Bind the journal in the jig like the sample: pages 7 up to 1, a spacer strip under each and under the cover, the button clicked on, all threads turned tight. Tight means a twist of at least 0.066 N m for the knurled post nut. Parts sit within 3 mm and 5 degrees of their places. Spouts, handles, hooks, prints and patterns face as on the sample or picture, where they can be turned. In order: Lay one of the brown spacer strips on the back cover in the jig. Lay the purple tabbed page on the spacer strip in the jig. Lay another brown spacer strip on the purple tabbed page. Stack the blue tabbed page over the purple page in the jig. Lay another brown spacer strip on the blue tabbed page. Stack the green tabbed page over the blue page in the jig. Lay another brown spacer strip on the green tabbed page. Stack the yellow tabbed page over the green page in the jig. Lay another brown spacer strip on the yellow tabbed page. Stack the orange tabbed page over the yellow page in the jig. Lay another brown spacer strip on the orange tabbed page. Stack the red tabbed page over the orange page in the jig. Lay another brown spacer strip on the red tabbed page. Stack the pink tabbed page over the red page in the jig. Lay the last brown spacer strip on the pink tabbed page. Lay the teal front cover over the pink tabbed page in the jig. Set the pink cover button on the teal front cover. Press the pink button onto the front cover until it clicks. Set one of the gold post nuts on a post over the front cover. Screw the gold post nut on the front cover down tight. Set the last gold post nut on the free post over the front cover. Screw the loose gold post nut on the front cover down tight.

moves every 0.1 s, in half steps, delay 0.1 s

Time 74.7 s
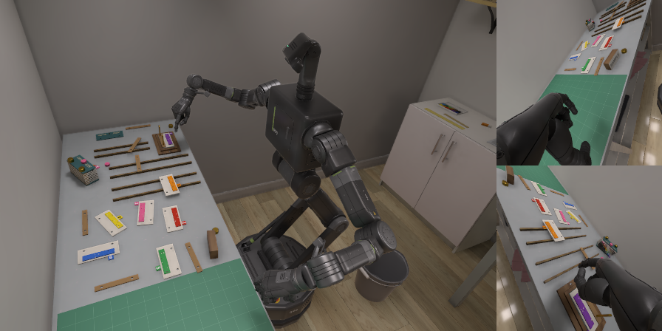C536 R435704604500600501447501415000t533578594i529610621m506540564r490538558l478538554e512684650 L533704374497600501598503478035t515487614i515420613m506456574r490459566l479461559e608680415

R563500410498456499500 L523498409499484502500
R547500434498468499500 L516500434498488499500
R530500455498478499500 L509498458498492499500
R514500476499488497500 L504498478
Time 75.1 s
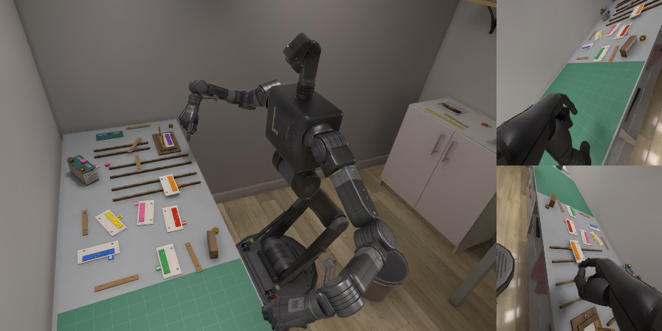C536 R445703589499600501469500405000t533578594i529610621m506540564r490538558l478538554e511685649 L537704359497600501599504487036t515488613i515418613m506456574r490459566l479461559e606676411

R504500491 L500498491
hold
hold
L499498502500498500500
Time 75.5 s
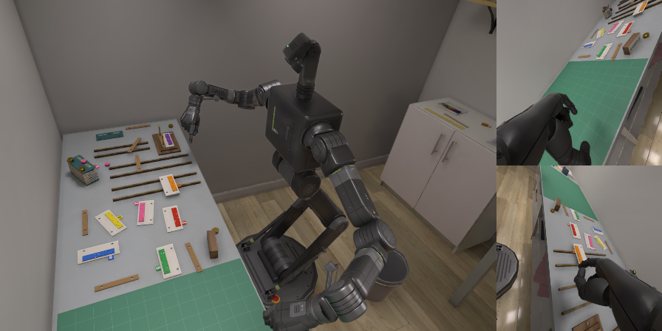C536 R446704588500600500471501404000t533578594i529610621m506540564r490538558l478538554e510684649 L537704358496600501599504487036t515488612i515418613m506456574r490459566l479461559e605675411

hold
hold
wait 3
R496502500
hold
